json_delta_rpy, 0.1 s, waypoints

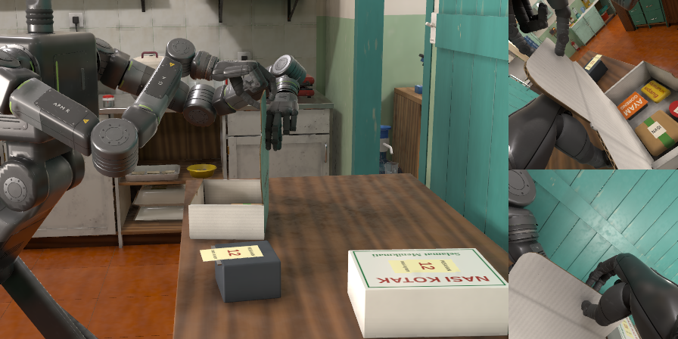R 556 55 316, 56 11 -82, 80 17 57, 22, tips 15 28 124, 23 64 125, 6 64 125, -10 40 66, -22 39 60. L 562 132 191, 2 -20 -98, -8 98 -20, 90, tips 15 6 124, 24 -100 125, 6 -99 125, -10 -40 66, -22 -39 59. Base. Camera 973 -1507 543, -27 93 -24, 96 27 -1

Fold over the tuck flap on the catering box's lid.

{"right": {"position": {"x": 0.3, "y": -0.7, "z": 0.8}, "grip": 0.12, "thumb": {"thumb_x": 0.0, "thumb_y": 4.1, "thumb_z": 0.1}, "index": {"index_x": 0.0, "index_y": -6.6, "index_z": 0.0}, "middle": {"middle_x": 0.0, "middle_y": -6.6, "middle_z": 0.0}, "ring": {"ring_x": 0.1, "ring_y": 0.1, "ring_z": -0.5}, "little": {"little_x": 0.3, "little_y": 0.7, "little_z": -0.1}}, "left": {"position": {"x": -0.1, "y": 0.1, "z": 0.1}, "grip": 0.93, "thumb": {"thumb_x": 0.1, "thumb_y": -0.7, "thumb_z": -0.1}, "middle": {"middle_x": 0.9, "middle_y": 0.6, "middle_z": -0.1}, "ring": {"ring_x": 0.0, "ring_y": -0.9, "ring_z": 0.5}, "little": {"little_x": 0.2, "little_y": 0.0, "little_z": 0.0}}, "base": {"forward": 0.1, "left": -0.1, "turn_left": 0.0}}
